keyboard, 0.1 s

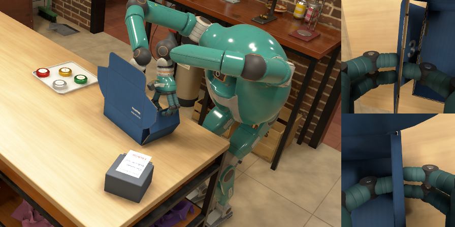R -102 886 1366, -41 84 -37, -68 -1 74, 4, tips 0 -10 128, 12 11 129, -12 11 129. L 99 794 1213, 12 95 -30, -67 30 68, 0, tips 0 10 129, 12 -6 130, -12 -7 130. Base. Camera 1716, 8 54 84, 99 -15 0

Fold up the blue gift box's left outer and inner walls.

R> x4 L> d11 f6 s13 i3 e1 j3 z7 thumb 0 1 -1 index 0 -3 0 middle 0 -1 0
